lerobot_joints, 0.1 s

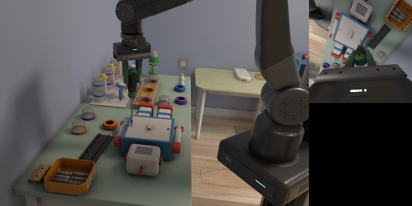R joints 38 28 85 0 68 58, 387 -344 257, 0 0 -100, 99 -11 0, 31. Torso joints 430. Base. Camera 776 386 585, -49 -75 -45, -85 53 4
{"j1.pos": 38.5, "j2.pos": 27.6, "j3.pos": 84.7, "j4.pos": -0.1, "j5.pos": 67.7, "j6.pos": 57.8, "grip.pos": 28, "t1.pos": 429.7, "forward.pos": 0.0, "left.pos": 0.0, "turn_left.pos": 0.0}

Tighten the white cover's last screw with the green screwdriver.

{"j1.pos": 38.3, "j2.pos": 27.6, "j3.pos": 84.7, "j4.pos": -0.1, "j5.pos": 67.8, "j6.pos": 28.5, "grip.pos": 19, "t1.pos": 429.7, "forward.pos": -0.2, "left.pos": -0.1, "turn_left.pos": 0.0}
